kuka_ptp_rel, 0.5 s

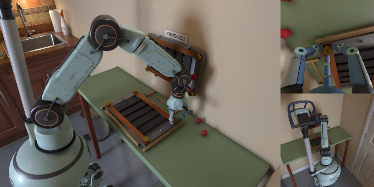R joints 28 29 94 6 49 -168, 453 -246 45, 1 0 -100, -73 68 0, 30, tips 0 -23 146, 20 11 147, -20 11 147. Torso joints 252. Base. Camera -75 -644 677, 49 64 -59, 78 -62 -2

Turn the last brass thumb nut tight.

PTP_REL {A1 0.00, A2 0.03, A3 -0.05, A4 -0.01, A5 0.03, A6 0.56}
GRIP(20.1)
SET_thumb({thumb_x 0.0, thumb_y 4.1, thumb_z 0.0})
SET_index({index_x -4.2, index_y -2.8, index_z 0.1})
SET_middle({middle_x 4.2, middle_y -2.0, middle_z 0.1})
